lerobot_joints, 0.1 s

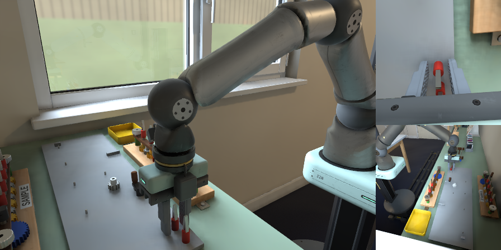R joints -9 46 -15 73 12 63 83, 672 1 821, 0 0 -100, -100 0 0, 28. Torso joints 386. Camera 863 333 1143, -52 -79 -33, -84 55 0
{"j1.pos": -8.7, "j2.pos": 45.9, "j3.pos": -14.7, "j4.pos": 72.5, "j5.pos": 11.6, "j6.pos": 63.1, "j7.pos": 82.8, "grip.pos": 25, "t1.pos": 385.5}

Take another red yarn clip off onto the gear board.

{"j1.pos": -8.8, "j2.pos": 44.4, "j3.pos": -15.0, "j4.pos": 71.4, "j5.pos": 11.3, "j6.pos": 65.6, "j7.pos": 83.0, "grip.pos": 25, "t1.pos": 385.6}
